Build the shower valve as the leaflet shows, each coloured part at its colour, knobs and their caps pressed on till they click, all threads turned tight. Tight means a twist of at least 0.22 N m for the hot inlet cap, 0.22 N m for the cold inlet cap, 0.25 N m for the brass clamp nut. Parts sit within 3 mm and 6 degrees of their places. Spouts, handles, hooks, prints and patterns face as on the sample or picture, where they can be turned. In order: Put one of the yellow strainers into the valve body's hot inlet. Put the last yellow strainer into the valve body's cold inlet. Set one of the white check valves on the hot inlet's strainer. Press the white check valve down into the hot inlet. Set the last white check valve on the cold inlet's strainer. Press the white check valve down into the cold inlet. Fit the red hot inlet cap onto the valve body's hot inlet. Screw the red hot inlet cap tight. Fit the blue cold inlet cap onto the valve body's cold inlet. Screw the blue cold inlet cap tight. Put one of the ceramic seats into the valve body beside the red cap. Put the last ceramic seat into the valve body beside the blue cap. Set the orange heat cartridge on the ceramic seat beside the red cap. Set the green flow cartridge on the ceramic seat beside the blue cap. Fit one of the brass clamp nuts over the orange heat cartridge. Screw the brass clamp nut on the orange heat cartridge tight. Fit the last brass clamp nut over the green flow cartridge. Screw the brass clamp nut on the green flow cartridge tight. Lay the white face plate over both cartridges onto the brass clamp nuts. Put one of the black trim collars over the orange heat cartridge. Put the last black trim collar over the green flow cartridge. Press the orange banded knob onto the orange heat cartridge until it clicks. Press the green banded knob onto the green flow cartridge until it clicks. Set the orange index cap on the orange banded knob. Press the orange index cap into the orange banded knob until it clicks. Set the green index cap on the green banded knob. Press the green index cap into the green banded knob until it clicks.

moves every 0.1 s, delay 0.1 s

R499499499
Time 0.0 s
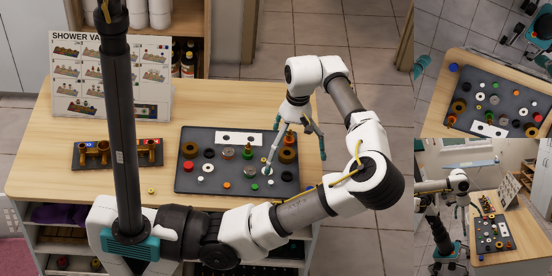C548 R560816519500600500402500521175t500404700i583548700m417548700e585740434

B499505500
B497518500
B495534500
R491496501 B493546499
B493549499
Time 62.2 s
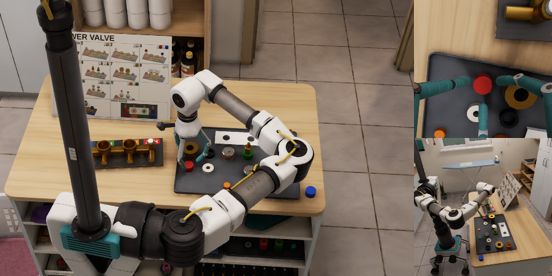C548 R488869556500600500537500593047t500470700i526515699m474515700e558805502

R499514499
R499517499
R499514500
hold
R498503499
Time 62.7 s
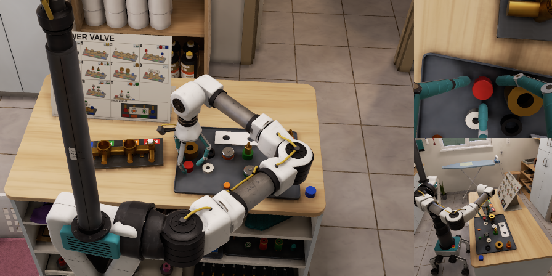C548 R488875556500600500538500593047t500470700i526515699m474515700e558807502

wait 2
R499499499
hold
Rt500506500i496498500m505497500
hold
Rt500506500i496498500m505497500
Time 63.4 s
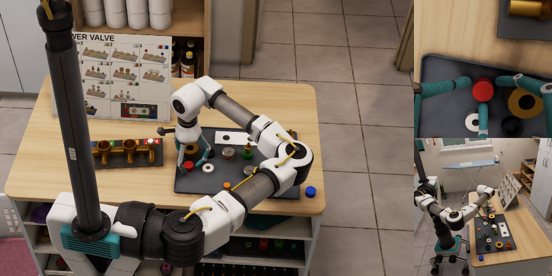C548 R488875556500600500538500593041t500474700i524514699m477514700e558808502

Rt500506500i496498500m505497500
Rt500506500i496497500m505497500
Rt500506500i496497500m505497500
Rt500502499i499499499m502498499
Rt500506498i493496498m508495497
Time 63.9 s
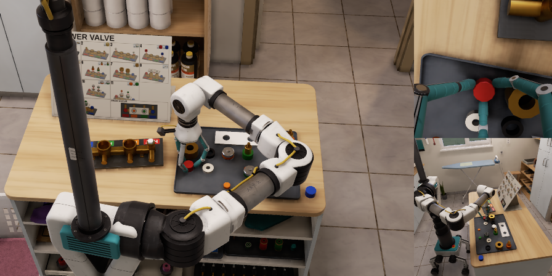C548 R488875556500600500538500593030t500480700i520512700m482511700e558808502

Rt500510496i488493496m513492495
Rt500512496i485492495m515491494
R498496500500499500500m514491495
R498492500500496500500
R493485503500490500500
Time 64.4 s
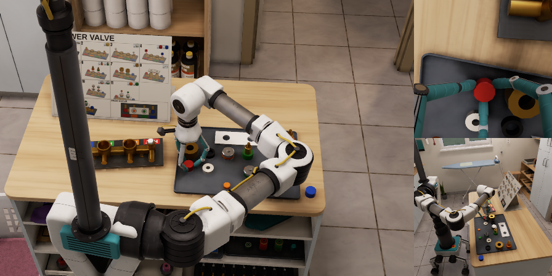C548 R488875556500600500537500593028t500482699i519512699m482511699e558808502

R486478506500483500500t500510497
R475472512500475500500
R464467519500469499500
R454467525500465499500
R448469528500463499500
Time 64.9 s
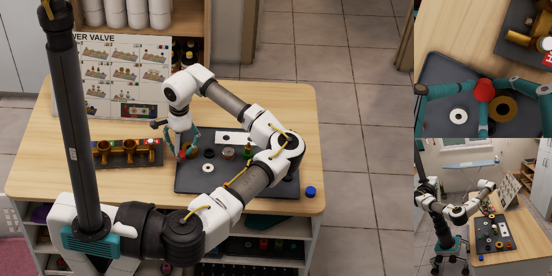C548 R480865560500600500508500600028t500482699i519512699m482511699e553804508

R446475529500463500500
R449482528500465500500
R457493523500468500500
R471504515501473500500
R484509507501480500500
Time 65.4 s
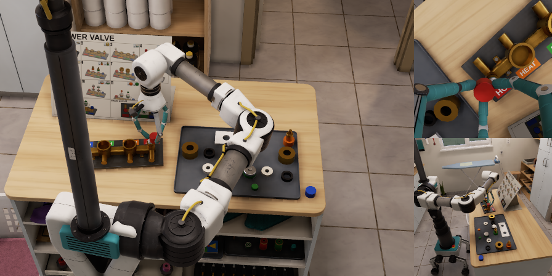C548 R459858571500600499459501591028t500482699i519512699m482511699e533799522

R494507502
hold
hold
hold
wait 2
R498499499
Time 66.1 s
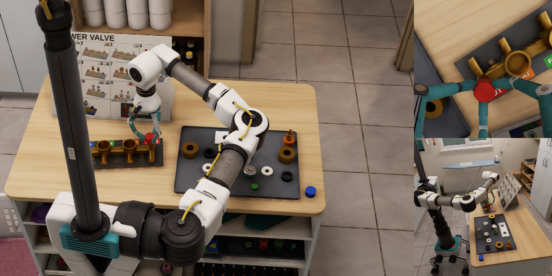C548 R457860573500600500447500585028t500482699i519512699m482511699e530800524

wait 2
R498500499t500513496i483489494m519489493
R499502499t500514495i482488493m520489492
R499504499
R499504499t500514496i481489493m519488493
R499503499
R499502499
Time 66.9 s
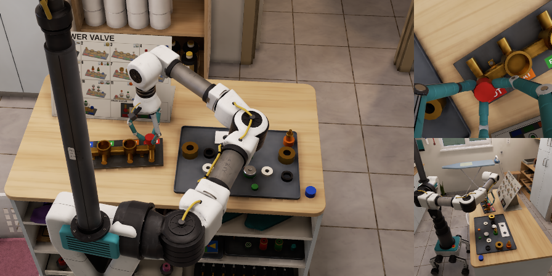C548 R457861572500600500447500585027t500482699i519511699m483511699e530800524

R499502499
R499503499500504500500
R498503499500524500500
R498502499500548500500
R497500499500567500500e502500499
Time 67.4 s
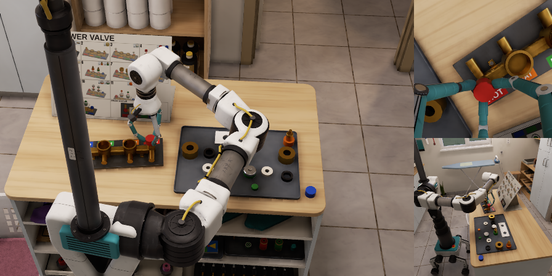C548 R457863572500600500453500588027t500482699i519511699m483511699e530801524

R497500499500576500500
R497500499500578500500
R496500499500579500500
R496500500500579500500
R496500500500579500500
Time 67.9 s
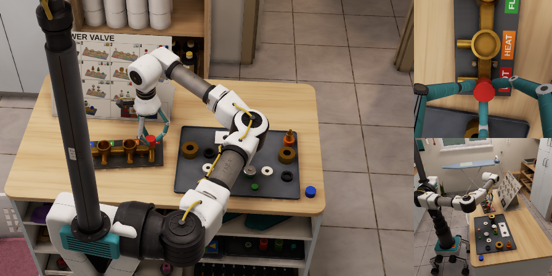C548 R457863572500600500550500587027t500482699i519511699m483511699e530801524

R497500500501578500500
R497500501501578500500
R497500501501578500500
R498500501500579500500i481490494m519487493
R498500501500579500500
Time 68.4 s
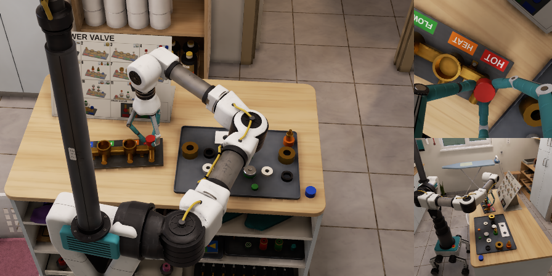C548 R456863572500600500600500494027t500482699i519511699m483511699e529801524

R498500501500578500500
R499500501500578500500i480490493m518486493
R499501501500578500500
R499500500500579500500
R499500500500579500500
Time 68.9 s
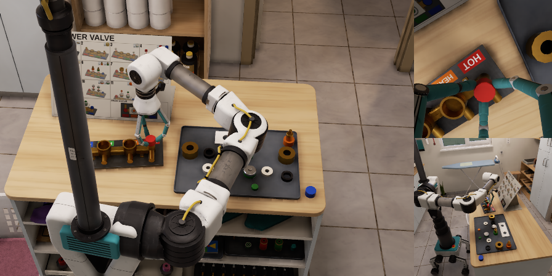C548 R456863573500600500538500408027t500482699i519511699m483511699e529802524

R499500500500579500500
R499500500500578500500
R499500499500578499500
R499500499500578499500
R499501498500579500500
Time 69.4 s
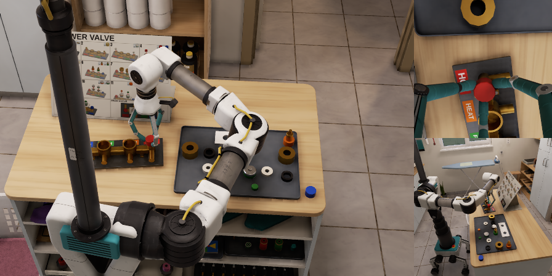C548 R457863573500600500434500425027t500482699i519511699m483511699e530803524

R499501498500578500500
R499500498500578500500i479491493
R498500498500574500500
R498500499500554500500
R498500499500530500500
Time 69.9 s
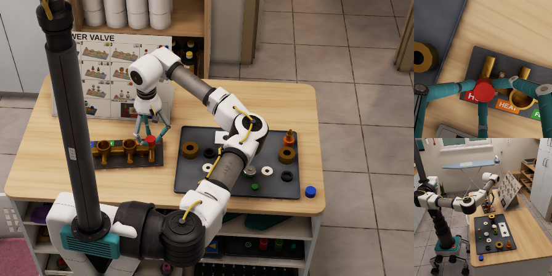C548 R457863573500600500403500526027t500481699i518511699m482510699e530804524

Ri481491493m520489492
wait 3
Rt500507498i490495497m510494497
Rt500499500i500500501m500500501
Ri501501500m499500500
Rt500499500i501501500m499501500
Rt500499500i502501500m499501500
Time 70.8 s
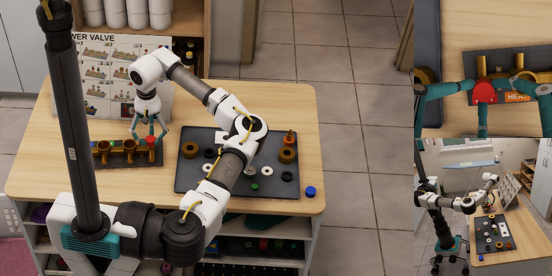C548 R457863573500600500414500550031t500479699i519512699m481510700e530805524

Rt500498500i502501500m498501500
Rt500494500i504502500m496502500
Ri503501500m497502500
Rm498502500
hold
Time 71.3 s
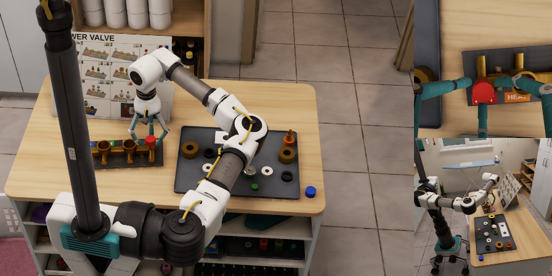C548 R457863573500600500413500550041t500473699i523514699m477513700e529805524

R499499499500487500500
R498499500500463500500
R497499500500441500500
R497499500500428500500
R498499499500423500500
R499499499500422500500
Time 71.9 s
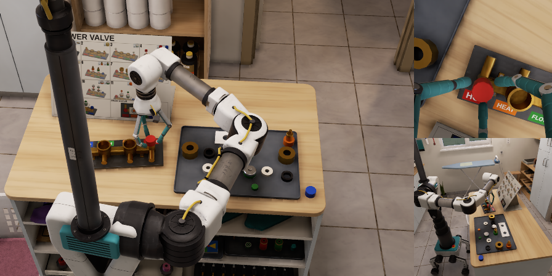C548 R456863573500600500400500499042t500472699i523513699m476514700e529804524

R499499499500422500500
R499499499500422500500
R499499499500422500500
R499498499500422500500
R499498499500422500500
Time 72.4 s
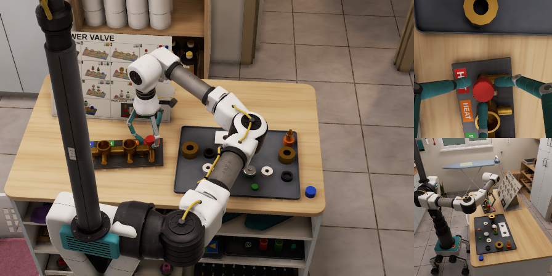C548 R456863573500600500457500410042t500472699i523513699m476514700e529803524

R499498499501422500500
R499499499500422500500
R499499499500422500500
R499499499500422500500
R498499500500422500500
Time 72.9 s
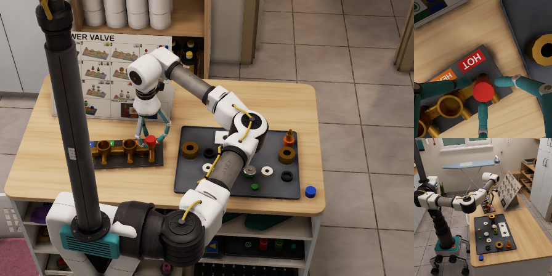C548 R457863573500600500562500421042t500472699i523513699m476514700e530802524

R499499499500422500500
R499499499500422500500
R499499499500422500500
R499498500500422500500
R499498500500422500500
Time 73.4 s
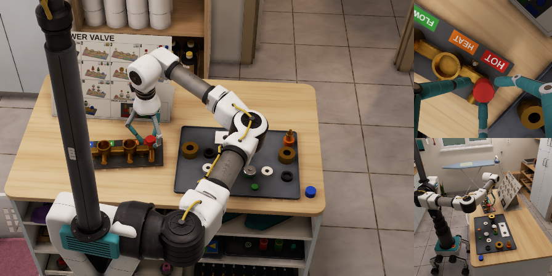C548 R457863573500600500598500521042t500472699i523513699m476514700e530801524

R498498499500422500500
R498499499500422500500
R499499499500422500500
R499499499500422500500
R499499499500422500500
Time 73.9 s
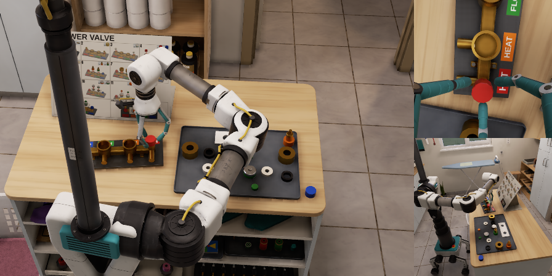C548 R456863573500600500525500597042t500472699i523513699m476514700e530801524

R499499499500435500500
R499499499500459500500
R499499499500481500500
hold
hold
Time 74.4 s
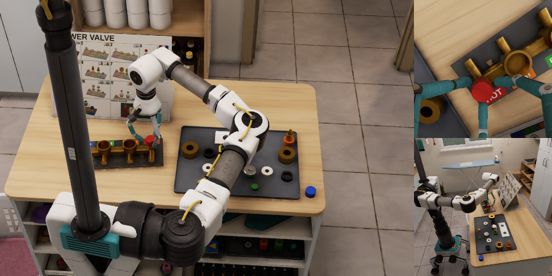C548 R457863573500600500448500585042t500472699i523513699m476514700e530801524

hold
Rt500503500i498499500m503498500
Rt500505500i496498500m505497500
Rt500505500
Rt500505500i496498500m505497500
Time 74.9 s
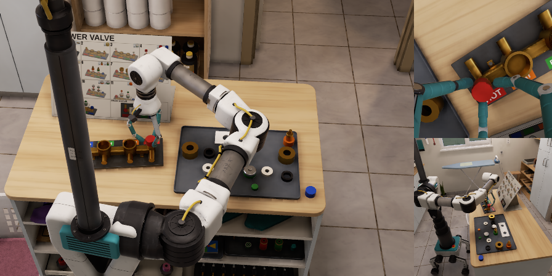C548 R457863573499600500447500585034t500476699i521512699m480512700e530801524

Rt500505500i496498500m505497500
Rt500499500i496498500m501500499
Rt500501499i500499500m502499499
Rt500508498i493496498m510494497
Rt500513497i488493496m516491495
Rt500513497i487493496m515491495
R498499499500504499500
R498499500500525499500
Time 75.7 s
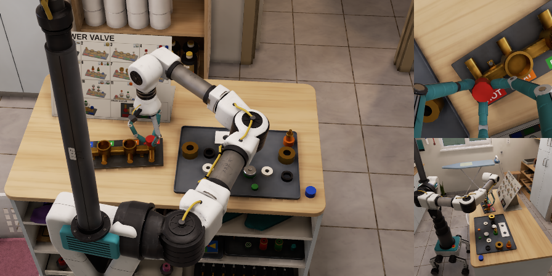C548 R457863573500600500447500585028t500479699i517510699m482511700e530801524

R499499500500549500500t500511497m515490495
R499499500500567500500m514490495
R499499499500575500500t500512496i486493495m515489494
R498499499500577500500t500511497i487493495m514490495
R498499499500578500500
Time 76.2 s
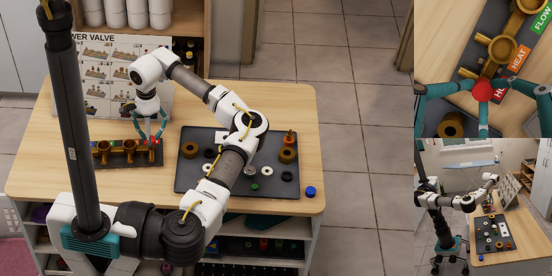C548 R457863573500600500508500600028t500479699i517510699m483511700e530801524

R498499499500578500500
R498499499500578500500t500512496i486493495m515489494
R498499499500578500500t500511497i487493496m514489495
R498499499500578500500t500512497i485492495m516487494
R499499499500579500500t500513496i483490493m518486493
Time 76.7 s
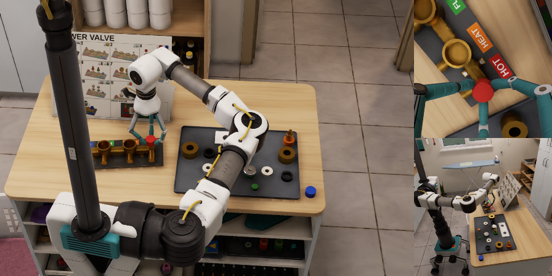C548 R457863573500600500593500537028t500480699i517511699m483511700e530802524

R498499499500579500500t500515495i481489492m520485492
R498499499500579500500
R498499499500578499500m519485492
R498499499500578499500t500514496
R498498499500578499500e500499500
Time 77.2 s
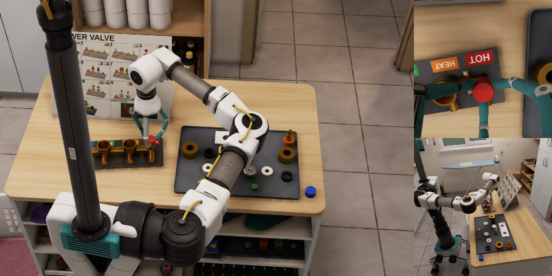C548 R457863573500600500574500433027t500480699i517510699m483511700e530803524

R498498499500578500500
R498499499501578500500
R498499500500578500500i479491493
R498499500500578500500
R498499500500578500500
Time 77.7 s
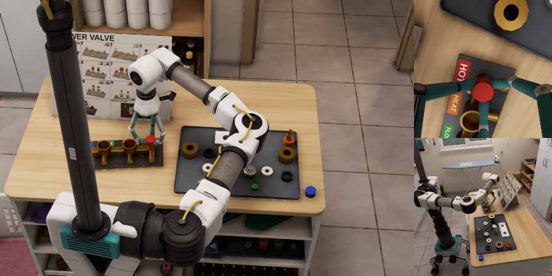C548 R457863573500600500472500404027t500480699i518510699m483511699e530803524

R498499499500578500500
R498499499500578500500
R498499500500578500500
R498499500500578500500
R498499500500575500500
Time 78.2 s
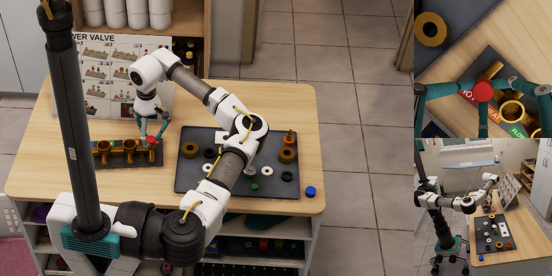C548 R457863573500600500402500482027t500480699i517510699m483510699e530804524

R499498500500554500500
R499498500500530500500
hold
Rt500511497i486494495m513489495
Rt500512496i484493494m514488494
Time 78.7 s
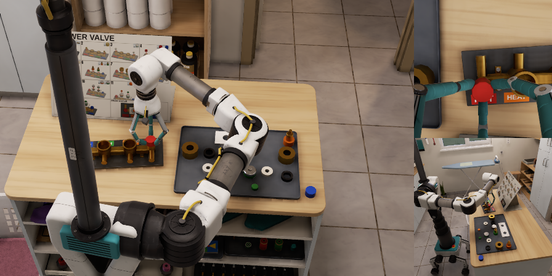C548 R457863573500600500413500550027t500479699i517510699m483510700e530805524

Rt500511497i486494495m513489495
Rt500506499i493497498m507495498
Rt500501500i500500501m500501500
Rt500499500i501501500m499501500
Rt500499500i501501500m499501500
Rt500498499i501501499m498501499
Rt500498500i502501500m498501500
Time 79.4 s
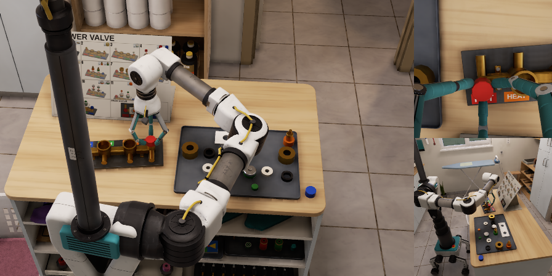C548 R457863573500600500413500550032t500477700i519511700m481511700e530805524

Rt500496500i504502500m495502500
Rm496502500
hold
Ri501501500
R498499499500487499500
R498499499500463499500
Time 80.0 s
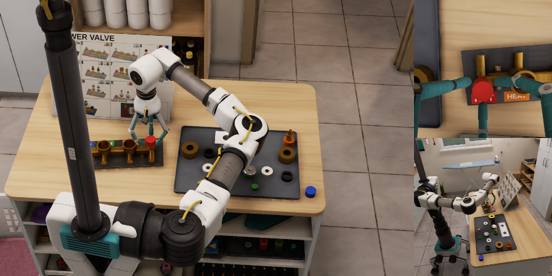C548 R457863573500600500413500550042t500472700i523513699m476514699e530805524

R498499499500440500500
R499499499500427500500
R500500499500423500500
R499499499500422500500
R499499499500422500500
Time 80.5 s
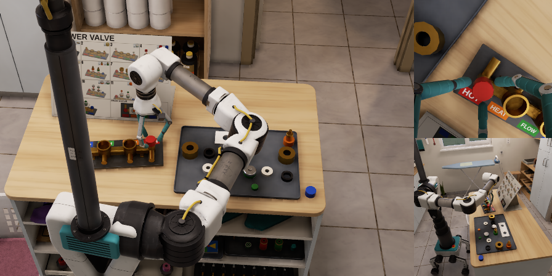C548 R457863573500600500403500477042t500472700i523514699m476514699e530804524

R499499499500422500500
R499499499500422500500
R499499499500422500500
R499499499501422500500
R499499499501422500500
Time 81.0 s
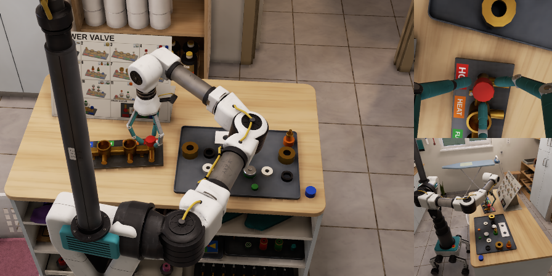C548 R457863573500600499478499402042t500472700i523514699m476514699e530803524

R499499499501422500500
R499499499500422500500
R498499499500422500500
R498499499500422500500
R498499500500422500500
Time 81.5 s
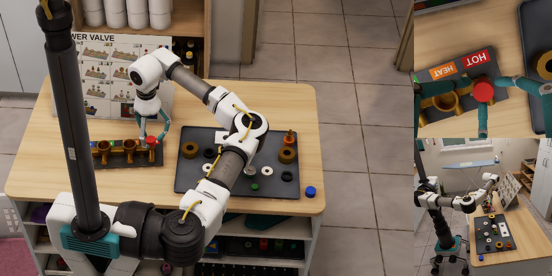C548 R457863573500600500578500437042t500472700i523514699m476514699e530802524

R499499500500422500500
R499499500500422500500
R499499499501422500500
R499499499501422500500
R499499499500422500500
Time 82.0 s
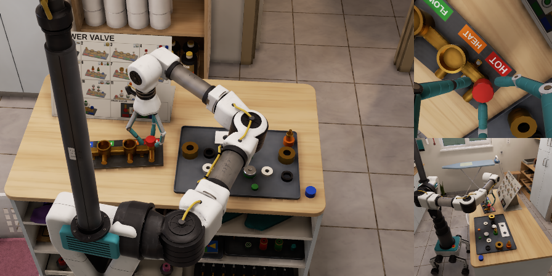C548 R457863573500600500591500542042t500472700i523514699m476514699e530801524

R499499499500422500500
R499499499500422500500
R499499499500422500500
R499498499500422500500
R499499499500435500500
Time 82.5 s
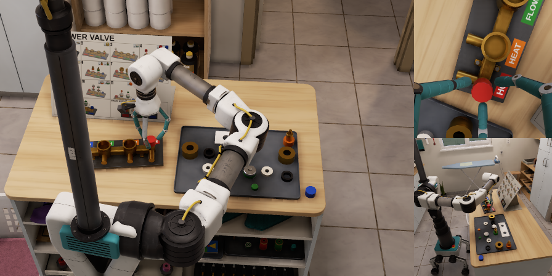C548 R457863573500600500502500600042t500472700i523514699m476514699e530801524

R498499499500459500500
hold
hold
hold
hold
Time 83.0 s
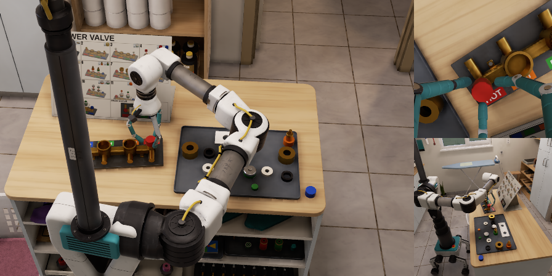C548 R456863573499600500447500585042t500472700i523514699m476514699e530801524

Rt500503500i498498500m502499500
Rt500505500i496497500m504498500
Rt500505500m504498500
Rt500505500i496498500m504498500
Rt500501500i496498500m504498500
Ri496498500m504498500
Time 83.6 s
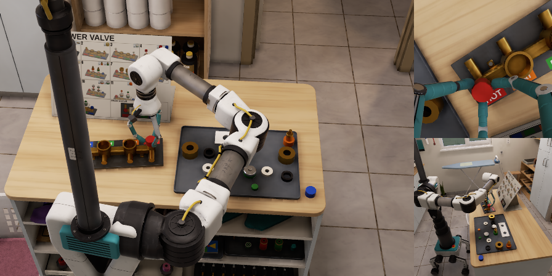C548 R456863573500600500447500585031t500478700i519510699m480511700e530801524

Rt500501500i499500500m501500500
Rt500508498i493496498m507496498
Rt500514496i486492495m514492495
Rt500517494i481489492m520488492
R499499500500504499500t500516495
R499498500500524499500
R499498500500548500500
R500499499500567500500t500510497i487493496m512492496
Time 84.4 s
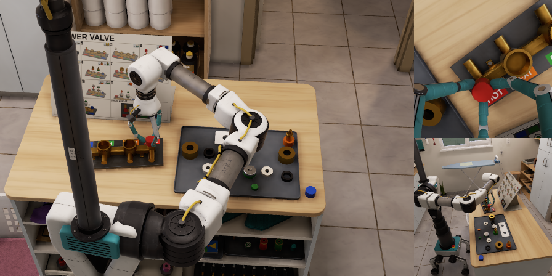C548 R457864573500600500458500591027t500479699i517509699m483511699e530801524

R500499499500575500500
R499499499500578500500
R499499499500578500500i486493495m511490496
R499499499500579500500
R499499499500578500500
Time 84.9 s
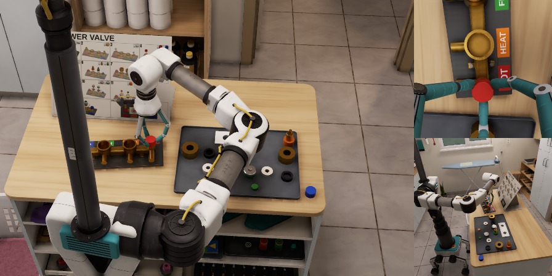C548 R457864573500600500559500581028t500479699i517509699m483511699e530801524

R499499499500578500500
R499499499500578500500
R498499499500578500500
R498499499500578499500
R498499499500578499500
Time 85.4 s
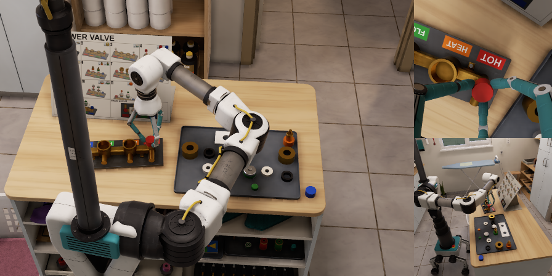C548 R457864573500600500598500482028t500479699i517509699m482511699e530802523

R498499499500578500500
R498499499500579500500
R499499499500579500500t500511497i484492494m514489495e502499499
R498499500500578500500t500513496i482491493m516488493
R498498500500578500500t500510497i486493495m512490495
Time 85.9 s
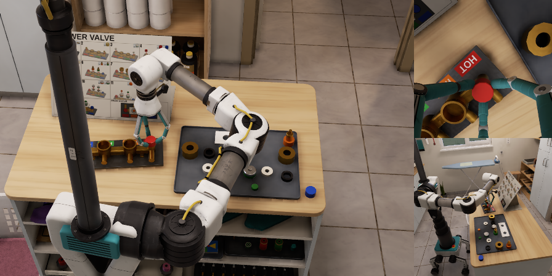C548 R457864573500600500527500404028t500480699i517510699m482511699e530803524

R498498500500578500500
R498498500500578500500t500511497i483492494m513489495
R498499500500578500500t500513496i481491493m515488494
R499499500500578500500t500514496i479490492m517487493
R499499500500579500500
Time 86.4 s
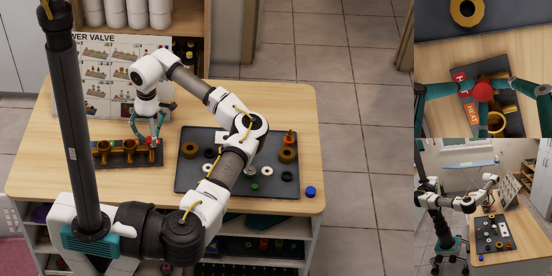C548 R457864573500600500426500433028t500480699i517510699m483511699e530803524

R499498500500579500500
R499498500500579499500
R499498500500574499500
R499498500500553500500
R499498500500529500500
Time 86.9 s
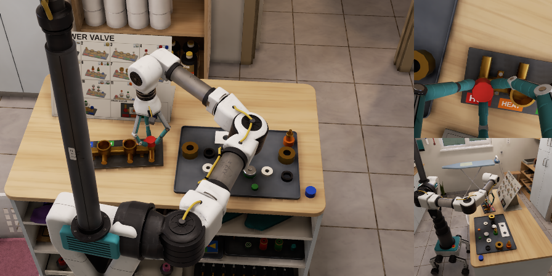C548 R457864573500600500406500535027t500480699i517510699m483511699e530804524

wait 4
Rt500507498i490495497m509493497
Rt500499500i499500500m500500501
Ri501500500m499500500
Rt500499500i501501500m499501500
Rt500499500i501501500m498501500
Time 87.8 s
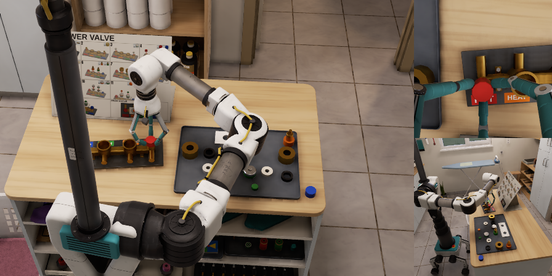C548 R457864573500600500413500550031t500478699i519510700m481511700e530804524

Rt500498500i501501500m498501500
Rt500496500i503502500m497502500
Rt500498500
Rt500498500m498501500
Ri501501500m498500500
R499499499500488500500
R499499499500465500500i501501500m499500500
